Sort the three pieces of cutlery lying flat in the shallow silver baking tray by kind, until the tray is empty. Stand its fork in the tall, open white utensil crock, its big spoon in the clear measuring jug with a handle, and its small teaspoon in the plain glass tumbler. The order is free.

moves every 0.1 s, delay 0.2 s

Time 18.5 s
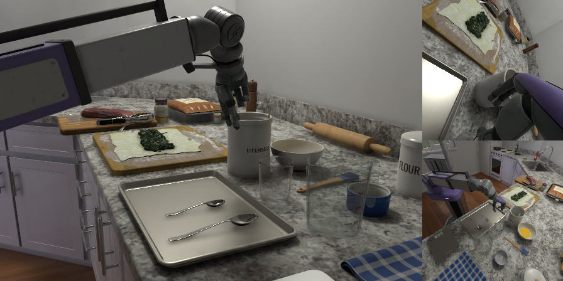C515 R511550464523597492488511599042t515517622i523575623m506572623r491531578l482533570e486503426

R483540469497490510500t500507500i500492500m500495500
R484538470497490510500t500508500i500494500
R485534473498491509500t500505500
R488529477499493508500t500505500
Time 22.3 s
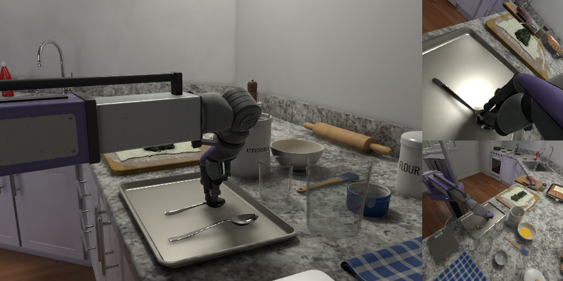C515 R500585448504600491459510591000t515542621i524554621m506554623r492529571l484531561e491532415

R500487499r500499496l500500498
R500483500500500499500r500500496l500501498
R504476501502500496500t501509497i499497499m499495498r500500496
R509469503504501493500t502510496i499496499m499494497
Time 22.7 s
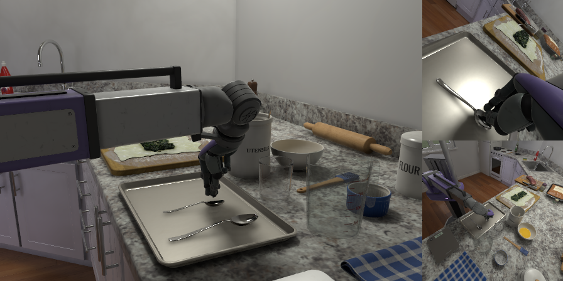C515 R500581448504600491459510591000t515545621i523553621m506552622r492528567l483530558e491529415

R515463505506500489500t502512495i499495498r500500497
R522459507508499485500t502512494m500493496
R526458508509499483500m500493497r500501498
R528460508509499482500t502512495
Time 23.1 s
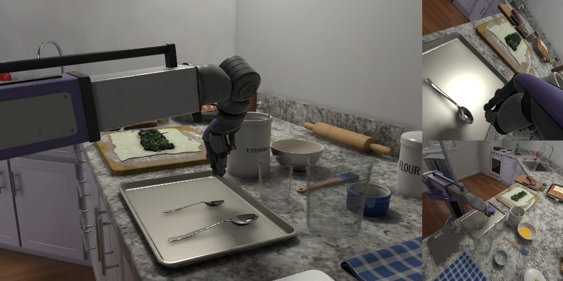C515 R507566450519598499461509591000t515546621i524553621m506551622r492528565l483531556e490516414

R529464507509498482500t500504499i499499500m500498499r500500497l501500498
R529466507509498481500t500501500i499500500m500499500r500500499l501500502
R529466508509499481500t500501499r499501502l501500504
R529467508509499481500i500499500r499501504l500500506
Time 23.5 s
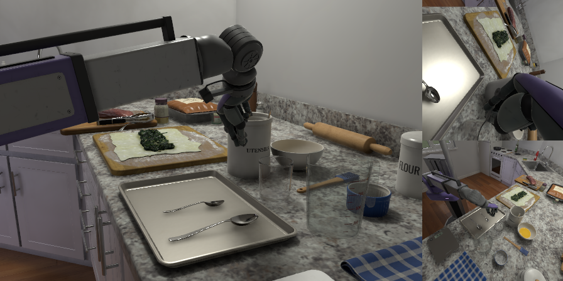C515 R519551454542590511460507592000t515545621i523554621m507552623r492529563l483531555e491506412

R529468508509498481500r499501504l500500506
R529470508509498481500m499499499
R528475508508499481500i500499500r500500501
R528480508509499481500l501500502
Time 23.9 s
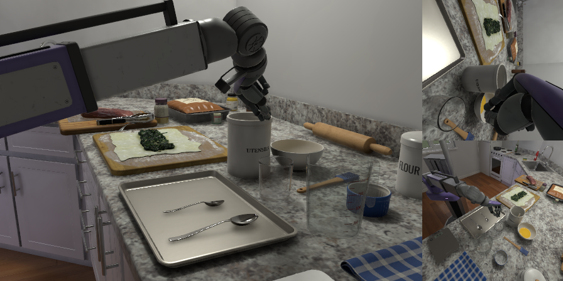C515 R532538458563575522460506592000t515544621i524554621m506552623r492530569l483531561e493501411

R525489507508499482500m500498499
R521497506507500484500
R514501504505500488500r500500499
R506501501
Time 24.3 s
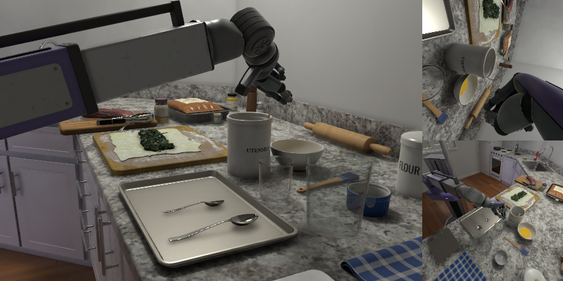C515 R542532462577557529460506592000t515544621i524554621m506552623r492530570l483531562e495502411

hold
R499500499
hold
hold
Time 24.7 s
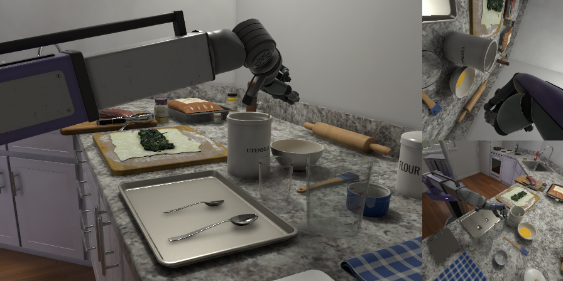C515 R545532463581550531461506592000t515544621i524554621m506552622r492530571l483531562e495506410

hold
R490508496498501506500t500501500m500500499r499500500l500500502
R480517492496502512500t500495501i500504501m500505500r500501503
R473522490495503517500t500488501i500510502m501511501r500502504l500500502
R472524489494503519500t500486501i500511502m500512501r500502504l500500505
R472525489493503519500l500500505
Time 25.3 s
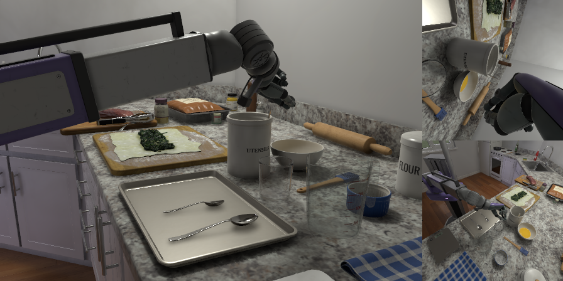C515 R540537461576559528462505592000t515542621i524556621m506555622r492530573l483531564e492507410

R472524489493503519500m500504500r500500502l500501503
R471524489493504519500r500500501l500501502
R472525489493504519500r500500501l500501502
R472525490493503519500r500500501l500501502
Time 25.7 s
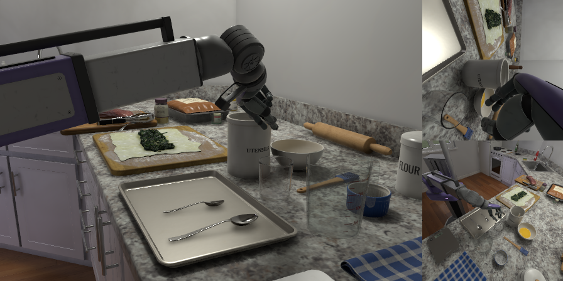C515 R528548456559579519465504594020t515530622i524565623m506565623r492532577l482531568e489509410

R473525490494503519500l500501502
R473525490493504519500
R473525489493504519500
R472525490493504519500
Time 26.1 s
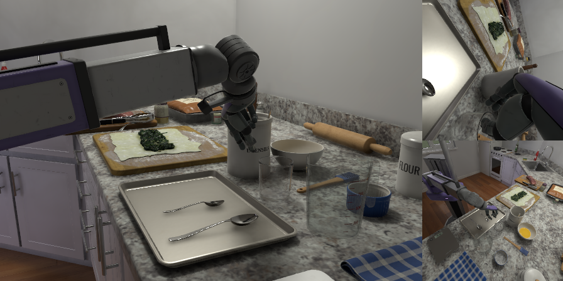C515 R517559452537593508469504595021t515529622i524565623m506565623r492532578l482532570e488514410

R473526490493504519500
R476525491493503517500
R480522492494502514500
R488513495497502509500
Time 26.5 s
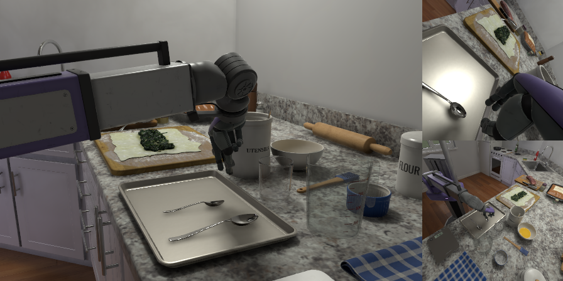C515 R505570448512599497473506596021t515529622i524565623m506565623r492532578l482532570e488521411

R495504498499501504500
R499499499
hold
hold
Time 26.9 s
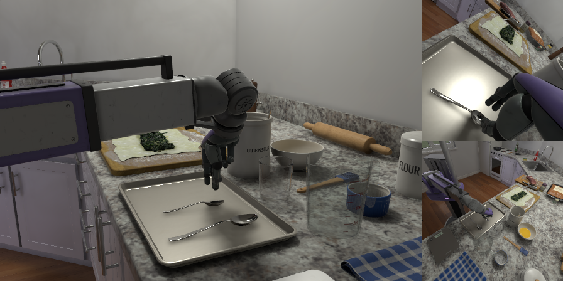C515 R500575446501600493474507596021t515529622i524565623m506565623r492532578l482532570e488524411

R499509501502497501500
R499517503504494501500
R499520504505494501500
R499516503504495501500
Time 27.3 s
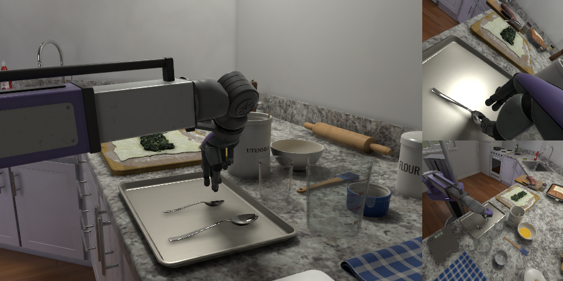C515 R500578447501600495472505596021t515529622i524565623m506565623r492532578l482532570e489525411

R499512501
R499509500
R499506499
R499504499
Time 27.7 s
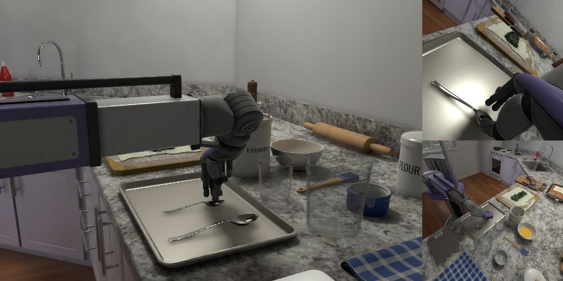C515 R500584448500600499466501594021t515529622i524565623m506565623r492532578l482532570e491533411

hold
hold
hold
hold
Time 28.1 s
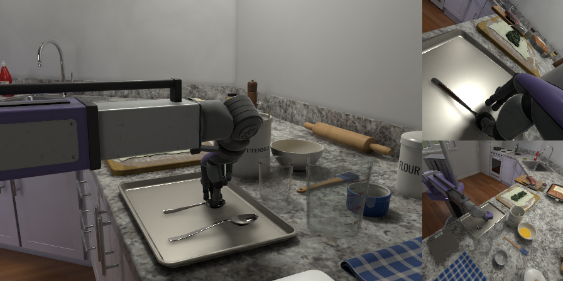C515 R500586448500600499466501594021t515529622i524565623m506565623r492532578l482532570e491534411

R500500499499500499500t500504500i500494499m500496500
R500500498498500499500t500505500i500493499m500494500
R500500497497500499500t499500500i500493499m500494500
R500500497496500499500t500498500i500495499m500494500
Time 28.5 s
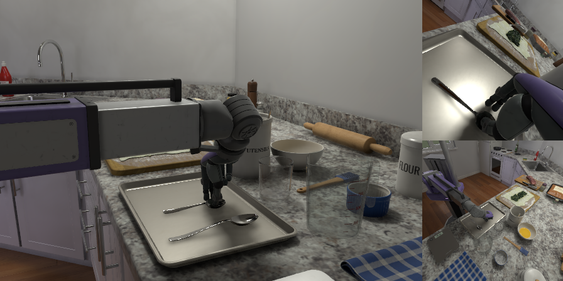C515 R500586448501600498466503594015t515532622i524561623m506562623r492532578l482532570e491534411

R500500497496500499500i500495499m500494500
R500500497497500499500i500495499m500494500
R500500497498500499500t500501500i500498499
R500500498498500499500t500506499i499498500m500498499r500499499
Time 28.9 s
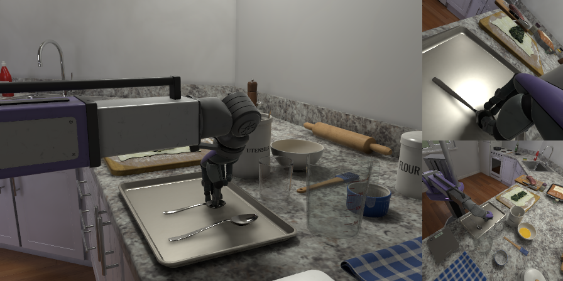C515 R500586447502600492466508594008t515531622i524554621m506555623r492532578l482532570e490533413

Rt501510498i499497499m500497498r500499496l501500498
Rt501510498i499496499m500496498l501499496
Rt501507498r500499496
Rr500499496l501499496
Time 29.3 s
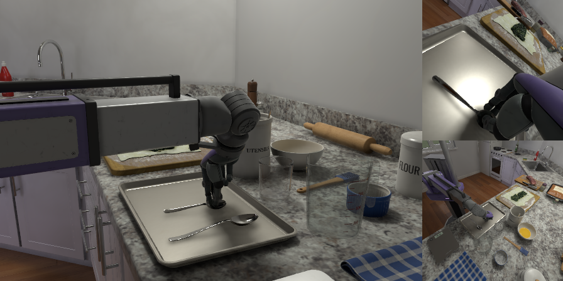C515 R501586446503600490466510594002t515535621i523552620m506552622r492531577l482532569e490533413

Rr500499496
Rt501507498r500499496
Rt501509497i499497499m499496498r500499496l501500499
R500498499t501510497i499496499m499495498r500499496l501500498
R500495499t501511497l501500498
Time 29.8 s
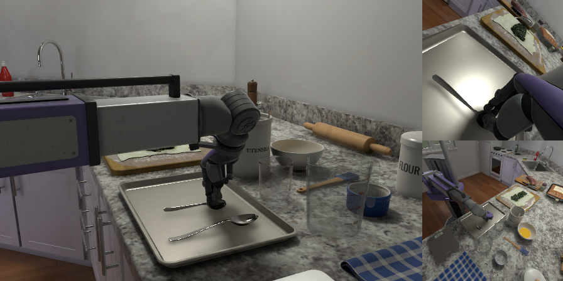C515 R501586446503599490466510594001t515536621i523552620m507552622r492530572l483531564e490533413

R499492500t501511496i499496498m499495498r500500496l501500498
R499490500t501512496i499495498m499495498l501500498
R499487499t501512495i499493497m500494497r500500496l501500498
R501483499501500499500
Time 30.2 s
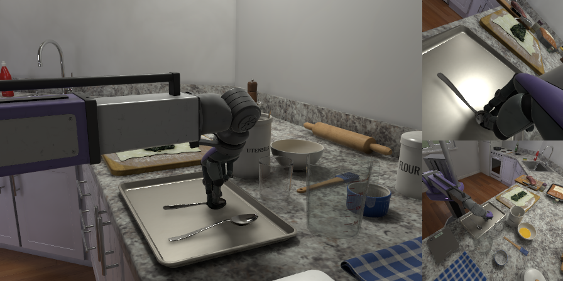C515 R501584446503600490466510594000t515538621i523551620m506550622r492529568l483531560e490531413

R504476501502500496500t501512495r499500496l500500498
R509469503503501492500
R515463506505501488500
R522459508506501485500
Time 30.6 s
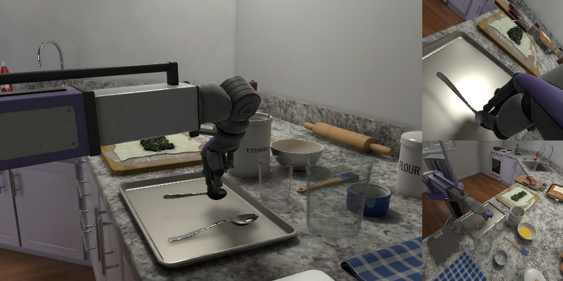C515 R501578447505600492467509594000t515538621i524550620m507550622r492529566l483530558e490526413

R526458508506500482500
R528460508506500481500
R528463509507500480500
R529465509507501480500
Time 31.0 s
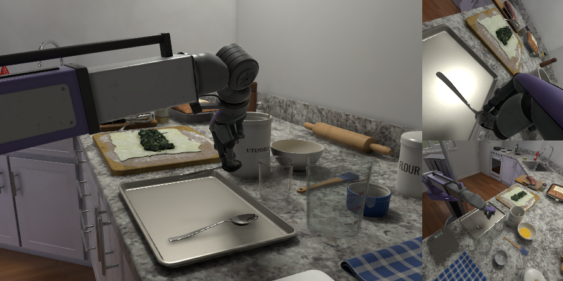C515 R512560450528596500470509595000t515538621i524550620m507550622r492529564l483531557e488511412

R529465508507501480500
R529466508506500480500
R528468509506500480500
R528470509507500480500
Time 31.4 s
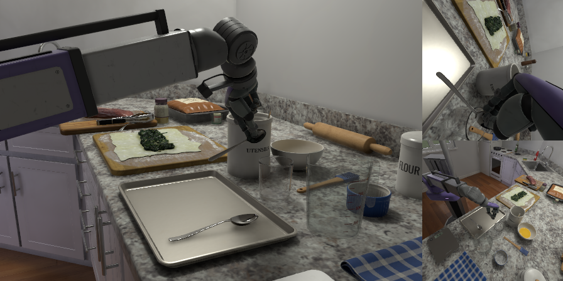C515 R525546455552585508473508596000t515538621i524550620m507550622r492529564l483531557e488503412

R527475509507500480500
R527480508506501480500t502513495i498495498m498494497
R525488508505501481500
R521496507505501483500
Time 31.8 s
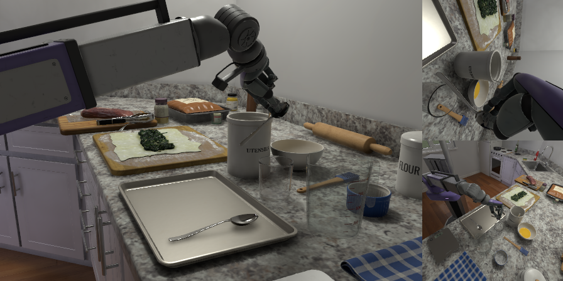C515 R537534459573567515475507596000t515538621i524550620m507550622r492529564l483531557e489501413

R514501505504501487500
R506502502
hold
R499500499
